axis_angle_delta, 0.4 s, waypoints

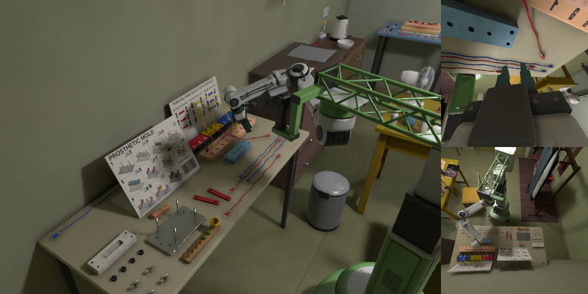R 827 -23 119, -28 -35 -90, 72 -70 5, 26. Base. Camera -275 1103 1086, 63 -53 -57, -65 -76 -1

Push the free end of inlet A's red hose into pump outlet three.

position: 1.4 -8.4 -5.0; rotation: -0.57 0.43 0.70 27.3
base: 0.0 0.0 0.0
